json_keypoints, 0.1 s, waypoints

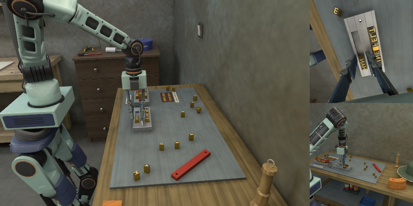R 425 -82 57, 0 0 -100, 100 1 0, 28. Base. Camera 460 -929 517, 5 90 -44, 100 -7 -3
{"arm": {"points": [425.4, -81.7, 176.6, 401.1, -82.3, 56.7, 449.1, -82.0, 56.6]}, "base": [0.0, 0.0, 0.000]}

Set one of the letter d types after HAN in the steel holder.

{"arm": {"points": [425.6, -82.4, 188.7, 401.2, -82.1, 68.8, 449.1, -81.9, 68.6]}, "base": [0.1, 0.4, 0.000]}
